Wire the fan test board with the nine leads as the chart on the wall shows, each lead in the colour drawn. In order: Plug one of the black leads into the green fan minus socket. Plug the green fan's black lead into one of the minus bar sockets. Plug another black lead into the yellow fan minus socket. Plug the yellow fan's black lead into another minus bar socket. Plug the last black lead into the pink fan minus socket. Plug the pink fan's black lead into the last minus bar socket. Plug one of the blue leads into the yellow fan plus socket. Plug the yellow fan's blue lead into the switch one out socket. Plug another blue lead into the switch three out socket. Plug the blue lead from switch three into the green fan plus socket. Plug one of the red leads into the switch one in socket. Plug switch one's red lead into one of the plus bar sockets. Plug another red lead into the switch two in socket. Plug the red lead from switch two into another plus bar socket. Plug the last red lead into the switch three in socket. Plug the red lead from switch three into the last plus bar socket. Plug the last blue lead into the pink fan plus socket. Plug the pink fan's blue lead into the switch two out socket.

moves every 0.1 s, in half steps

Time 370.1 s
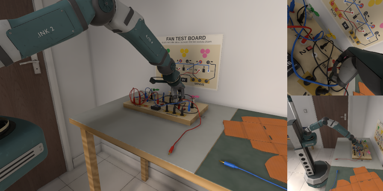C518 R544578453513599493557498582000t517536606i519554608m507545563e472478380

hold
R498532496
hold
Ri505478484
R500520498t503522487i504481487m500500501
R500504498500500500500t502510496i502493495m500499505
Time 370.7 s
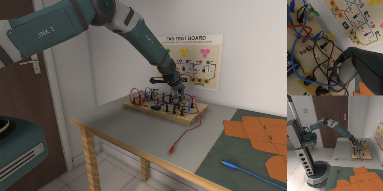C518 R544578453512599493557499582000t517536606i519553607m507545563e472478380

R502498500t501498500i499507499m500498508
Rt500493500i499512500m500500506
R498498502t499491501i497514501m500500507
R496498504t499492500i498508501
R492486506500498500500t500497500i499502500m500500504
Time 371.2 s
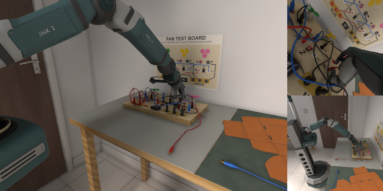C518 R544577453513599493557499582011t518528607i518566608m507543573e471477379

R486468509500496500500m499500502
R478448507t500501500i500499500
R472430499502500500500
R471428471506508504500
R477436437508518506500
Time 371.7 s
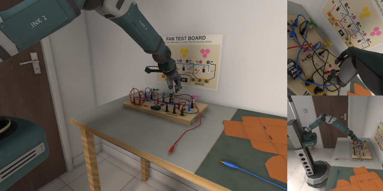C518 R538564452512599495558497582011t518528606i518566607m506543575e465466375

R484454411512526509500
R484476405514532511500
R484492407516534511500
R486502411516532511500
R488506413514532511500
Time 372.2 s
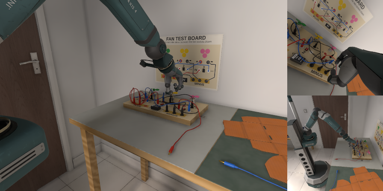C518 R533557432505600505576493565011t517528606i518565607m506543575e459451362

R488508413514532511500
R488508415516532509500
R488506415516534509500
R488506415516534509500
R488506417516532509500
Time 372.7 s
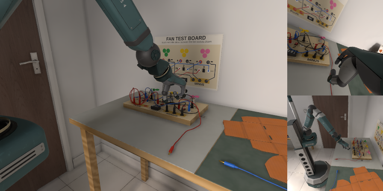C518 R529559408500598520593493535011t517528606i518565607m506543575e455444352

R488508419516532507500
R488508419516532507500
R488506419516534507500
R488506419516534507500
R485512421516532505500
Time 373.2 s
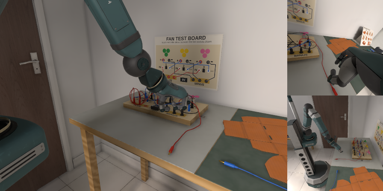C518 R525560389502594535600496505011t517528606i518565607m506543575e452440344

R487520423516532505500
R489542431514530505500
R493566442512526505500
R496580460508518502500
R497580480
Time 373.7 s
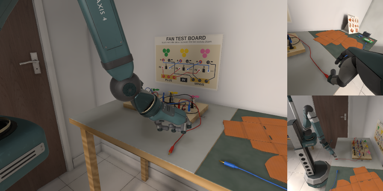C518 R523573374509589545598500481011t517528606i518565607m506543575e461445342

R498568492
R500546496
R500526498
hold
R500504500
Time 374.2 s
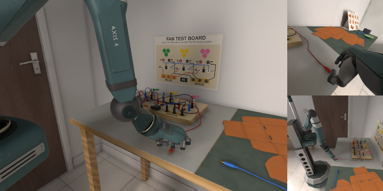C518 R522584372509589545598500480011t517528606i518565607m506543575e471453345

hold
hold
R502500502i500499500
R501502514500498500500t500502499i500498499m500500499
R503508524502496500500t500508497i501493497m501500497
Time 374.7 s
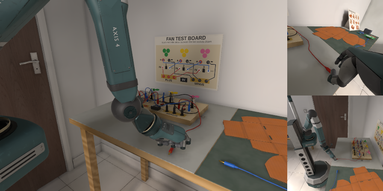C518 R523584374509589545598500481009t518529606i518564607m506543574e471453346

R501518524500496500500t500503499i500497499m500500499
R501528516500496500500t501508497i501493497m500500498
R500526510t500499501i500500501m500500501
R500522504t500497502i499503502m500501502
R500516500i499504503
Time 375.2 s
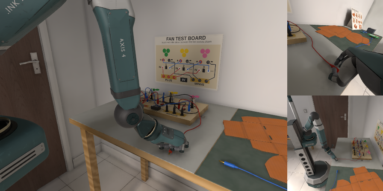C518 R523590377508589545599500483003t518534605i518561606m506543573e475458349

R500510500
R500506500
R500502500
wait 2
Rt500505500i501495500
hold
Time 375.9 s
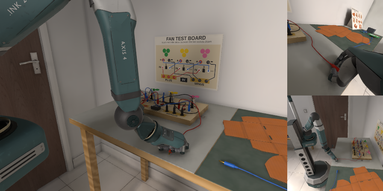C518 R523591377508589546599500483004t518533606i518561608m506544574e476459350

Ri501495500
Ri500495500
Rt500499499i500498499m500500499
Rt500501498i500497497m500500497
R500502500498498500500
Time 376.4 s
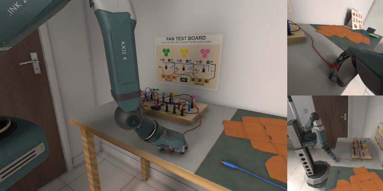C518 R523591377508589545599500483001t518534606i519557607m506544573e476459350

R500500500496496498500t500503499i500498499m500500497
R500498500490490496500t500501500m500500497
R500498502484482495500m500500497
R500498502480478493500t500501500i500498500m500500497
R502500502476474493500
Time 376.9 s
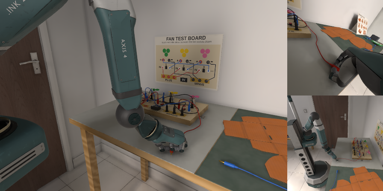C518 R523591377506593535600494497001t518535606i518557608m506544568e476459350

R502500500476472493500
R500500500476472491500
R500500502476472491500
R500500502476472491500
R500500502476472491500
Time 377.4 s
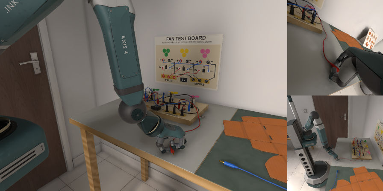C518 R523591376507599515596489525001t518534606i518557608m506544568e474457350

R500500502476472493500
R500500502476472493500
R500500502476472491500
R500500502478472491500
R500500502478472491500
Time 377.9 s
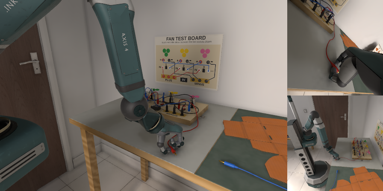C518 R523591376513599497586490550001t518534606i518557608m506544568e473456351

R500498502476472491500
R500498502476470491500
R500500502478472491500
R500500502480474493500
R500500502482476493500
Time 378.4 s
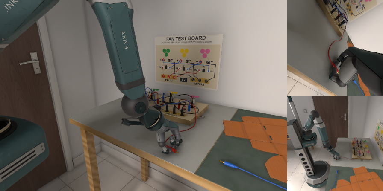C518 R524591376523595482570497572001t518534606i518557608m506544568e472456352

R500500502486482495500
R500502500490488496500
R500500500494492498500
Rt500503499
R500500500498498500500
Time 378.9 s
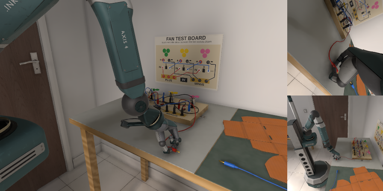C518 R524591376528593478563500578001t518535606i518557608m506544568e471456352

hold
hold
Ri501497499m500500501
R500498500t501505498i501495498m500500499
R500494500t501507497i501494497m500500497
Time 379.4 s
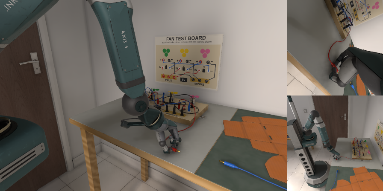C518 R524590376528593477563500578000t518535606i519556608m506544567e471456352

R498490500
R500480500i501494497m500500497
R500470500m500501498
R500460500m500501498
R500458500
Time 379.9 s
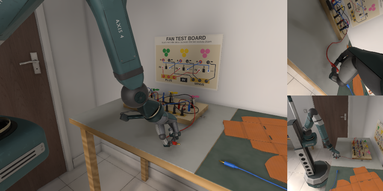C518 R524584376528593477563500578000t518535606i519556608m506545564e467451350

R500472500
hold
hold
R500500500
hold
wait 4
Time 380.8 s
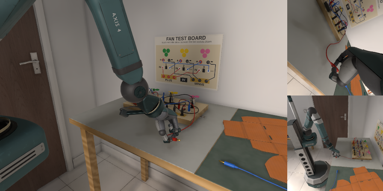C518 R524581376528593477563500578000t518535606i519556608m506545563e464449349

R497480512504502500500
R493458526510504502500
R486438543516508503500
R481426557520508505500
R479424567522508505500
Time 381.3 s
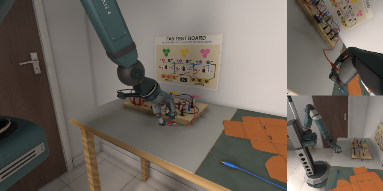C518 R521567386525596487567493574000t518535606i519556608m506545563e455442347

R477428573522508507500
R475434579524506507500t501507496
R474436583524506509500t501509495i501492496
R472438585524506509500t502510495
R472440585524506511500t502512494i502490494
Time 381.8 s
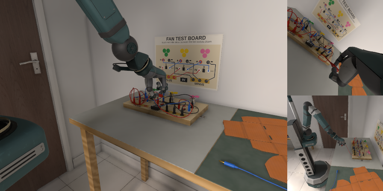C518 R514550407517598506572483567000t518536606i519556608m506545563e443437346

R472440585524506511500t502513493i502489493
R472440585524506511500t502514492i503487492
R472440585523506513500
R472442585525508515500
R472452587525510515500
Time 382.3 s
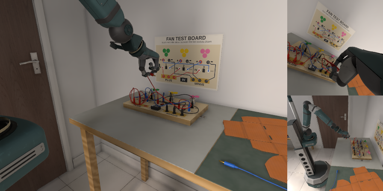C518 R508534430507596527579478558000t518537606i519556608m506545563e437435346

R472466585527510517500
R472488581527512519500
R475508573529514521500
R479528563527514521500
R482542555527514521500
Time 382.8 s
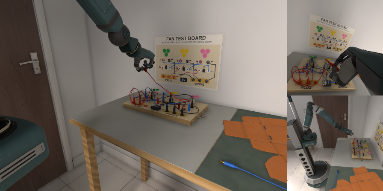C518 R502534448496588547588481544000t518537606i519556608m506545563e439438354

R482550553527514521500
R482552551527514521500
R482552549527514523500t501509495i502490494
R484554549527514523500t501508496i502491495
R484564549525514523500t501506497i501493496
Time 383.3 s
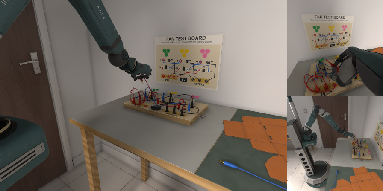C518 R497548463486571569596492527000t518536606i519556608m506545563e445447368

R486574545523512521500
R491582534517508517500t501506497i501494497
R493586520510506510500
R498588508506502504500
R502582502
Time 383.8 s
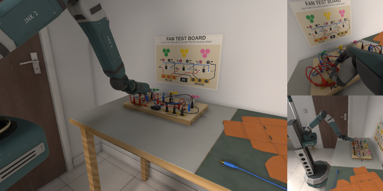C518 R494570470483561577598500521000t518536606i519556608m506545563e452463383

R516558501500502500500
R532530503500504500500
R536512504500504500500
R530506505500504500500
R518502503
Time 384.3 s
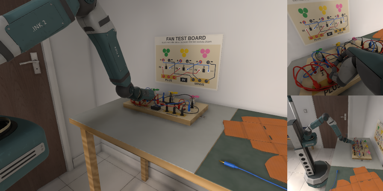C518 R501577472486561578598500518000t518536606i519556608m506545563e456471387

R510500500
hold
hold
hold
R498508502
R494514504
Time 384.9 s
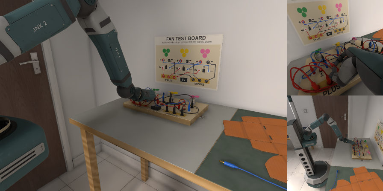C518 R502578472486561578598500518000t518536606i519556608m506545563e457471387

R496514504
R498510502
R500508500
R498506500
hold
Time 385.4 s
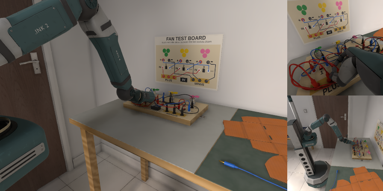C518 R501580472486561578598500518000t518536606i519556608m506545563e457473388

hold
R500500500498500500500
hold
hold
R500500494
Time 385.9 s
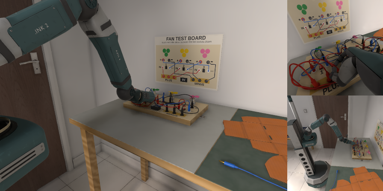C518 R501580472485562577598500519000t518536606i519556608m506545563e457473388

R500498490500500498500
R501498488
R501498488502500498500t501508496i502492495
R501498488t500509495i502490494
R501500486500500498500t501511494i502489493
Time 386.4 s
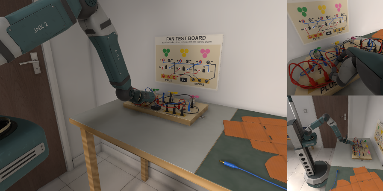C518 R501579470487561578598498518000t518536606i519556608m506545563e458472387

R503500486t501512494i502488493
R503500486t501514493i503486492
R501502488500500500500t501515492i503486491
R501504488498500498500
R500506492492496494500i503485491
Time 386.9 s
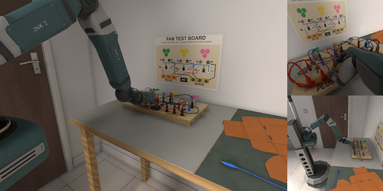C518 R502579467488562577598496518000t519536606i519557609m506545563e458471386

R500506498486492491500
R498508502482490489500
R498508502484490491500
R500508500
R500508500496498498500
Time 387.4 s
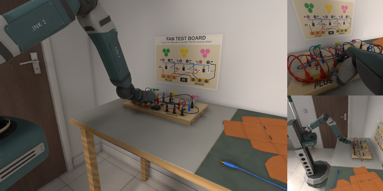C518 R502580467488571570596492525000t519536606i519557609m506545563e458470386

hold
hold
R500502498
hold
R500500498t500510494i502490493m500499502
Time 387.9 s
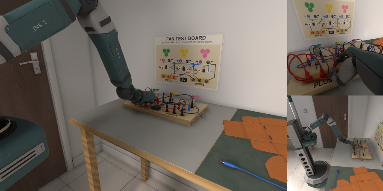C518 R502580467488571569596491526000t519536607i519557609m506545563e458471386

R500498500t499502499i500499497m500500506
R500494500494496498500t498496500i499506499m500499510
R500492500488492493500t498495500i499507499m500499509
R500488502480488489500t499494500i499506500
R500488502474482489500t499497500i499503500m500500502
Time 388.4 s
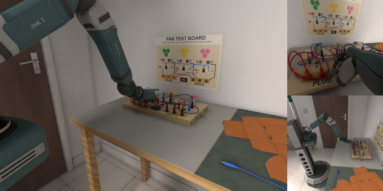C518 R502579467487577563594490531007t518531606i518563607m506543573e457469385

R500486504471480487500t500499500i499500500
R500488502470478489500i500499500
R500488502470478489500
R500490500472478489500
R500490502472476489500
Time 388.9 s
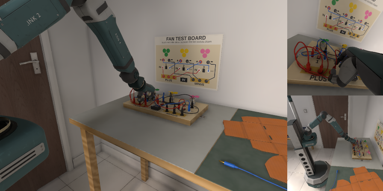C518 R502577466487592538585491551008t518530606i518563608m506543574e455464383

R500494504472476489500
R500496504472474491500
R500498502474476491500
R500498502480480493500
R500500500486486495500
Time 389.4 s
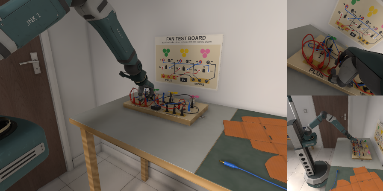C518 R502576466490599512571499571008t518530606i518563608m506543574e454464383

R500500500492492498500
hold
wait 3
Rt500505500i500495500
hold
Ri501495500
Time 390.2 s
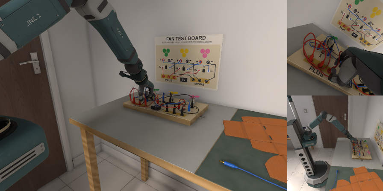C518 R502576466490599510569500572003t518533606i518560608m506543574e454465383

Ri501495500
Rt500501500i501495500
Rt500497500i500495500
Ri500495500
Rt501507496i501493495m500500499
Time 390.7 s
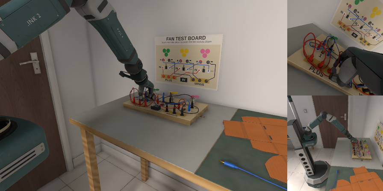C518 R502576466490599510569500572000t518533606i519553608m506543574e454465383

Rt502518490i503486489m500500497
Rt503525485i505480483
R500500500m500500497
R502500500t503524484m500500497
R502502500i505478482m500500497
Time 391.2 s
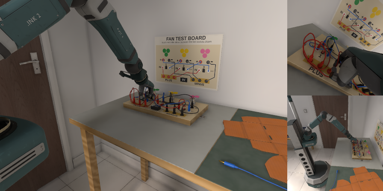C518 R502576466490599510569500572000t518536606i519553608m506544570e454465383

R500504500m500500497
R500506500t503524483m500500497
R498508500
R498512500m500500497
R498514500
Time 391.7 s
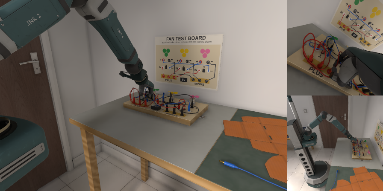C518 R502576466490599510569499572000t518537606i519554609m507544566e455465383

R498516500
R498518500m500501498
R498520500
R498522498
R498524498
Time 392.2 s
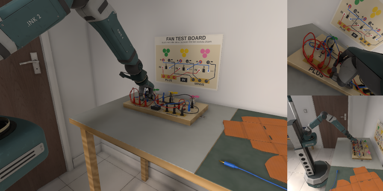C518 R502577466490599511569499572000t517537606i519554608m507545563e455466384

R500524500
R498522498
R498526498
R498528498
R498532498
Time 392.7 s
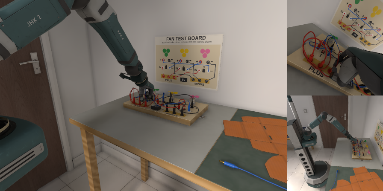C518 R502578466491599511569498572000t517536606i519554608m507545563e455466384

hold
R498532498
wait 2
R498514500t503522487i504480485m500500501
R500500500500500500500t502511494i502491493m500499505
R500500500t500498500i499506499m500501507
Rt500492502i498512500m500499509
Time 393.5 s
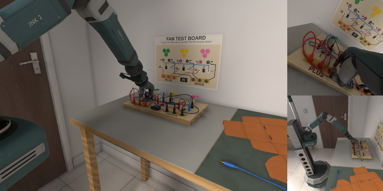C518 R502578466491599511569498572000t518536605i519554607m507544567e455466384

R502498500t500491502i498513500
R504492496i499508501
R510476490500502500500t500498499i500502500m500500502
R515462483500504500500
R523446471500506500500
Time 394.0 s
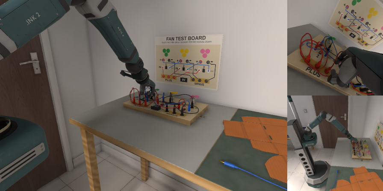C518 R504574464491599511570498571011t518528606i518565608m507543574e455463381

R532436459500506498500
R539436440498506496500
R543446424496506494500
R548460412494504494500
R550472406492504492500
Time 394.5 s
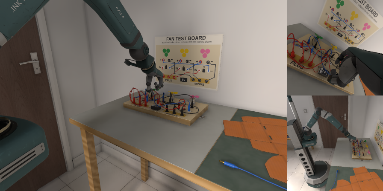C518 R514559448496599510574496567011t518528606i518565608m507543574e454452369

R552488404490502490500
R554498404490502490500
R554504402490502490500
R552504400488502489500
R552504400488502489500
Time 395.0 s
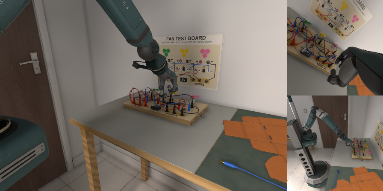C518 R527558423505600502575495566011t518528606i518565608m507543574e456447358

R554506400488502489500
R554506400488502489500
R554506400488502489500
R555504398486502489500
R553506398486504491500
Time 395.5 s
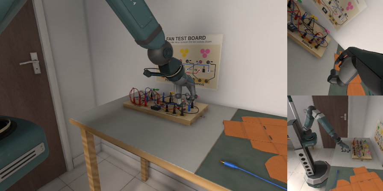C518 R541559397515599491576495565011t518528606i518565608m507543574e460446350

R552504400486504491500
R552504400486504491500
R552504400486504491500
R552508400486504493500
R552514402484502493500
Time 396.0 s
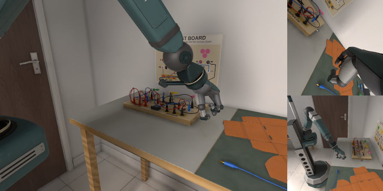C518 R555561371521596479578497563011t518528606i518565608m507543574e465447342

R548526408486502495500
R539548424488502495500
R527570443492502496500
R515580469
R507578486498500498500
